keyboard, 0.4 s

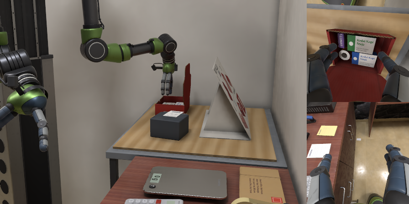R -307 270 751, -10 64 -76, -99 0 13, 126, tips 0 -75 146, 12 74 147, -12 74 147. L 69 363 1739, -4 98 -17, 24 18 96, 99, tips 0 59 145, 12 -57 147, -12 -57 147. Base. Camera 468, 0 23 97, 100 0 0

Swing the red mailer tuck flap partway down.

L> d2 r23 s73 q7 l4 x32 thumb 0 -17 1 index 0 19 0 middle 0 18 0
